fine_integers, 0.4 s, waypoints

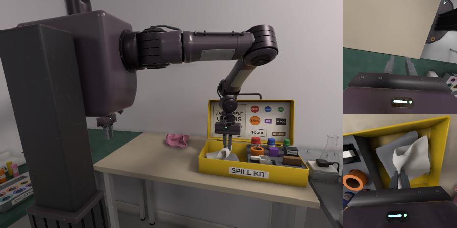R 388 -441 89, 1 0 -100, 14 99 0, 8. L 369 186 123, 0 0 -100, -100 1 0, 30. Base. Camera -461 -422 450, 94 27 -22, 27 -96 -5
38769,-44111,8917,2224,31280,5,776,36925,18593,12327,22139,-22280,-55,2981,0,0,0

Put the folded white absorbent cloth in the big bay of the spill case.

38626,-46788,6617,2266,31255,-17,416,36919,18620,12320,22129,-22271,-42,2981,4,-14,2
